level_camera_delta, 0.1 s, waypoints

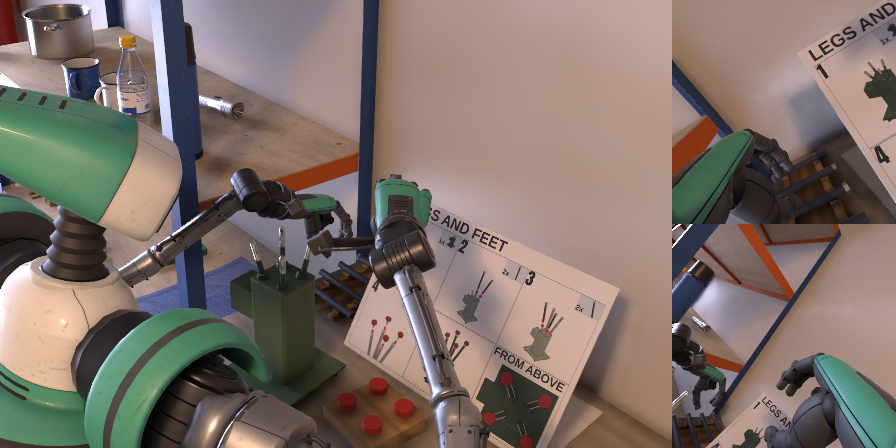R 79 552 1019, 0 70 71, 8 -71 70, 44, tips 15 17 124, 24 76 125, 6 76 125, -10 40 67, -21 39 60. L 8 755 1296, 34 94 8, -70 31 -64, 28, tips 15 -25 124, 24 -68 125, 6 -68 126, -10 -40 66, -21 -39 60. Base. Camera 897, 1 48 88, 100 -1 0

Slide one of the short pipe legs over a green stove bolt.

R500499500501500500501t500500500i500500500m500500500r500500499l501500500 L490522503500501512499t500500500i501500500m500500500r500500500l500500500 B500499500
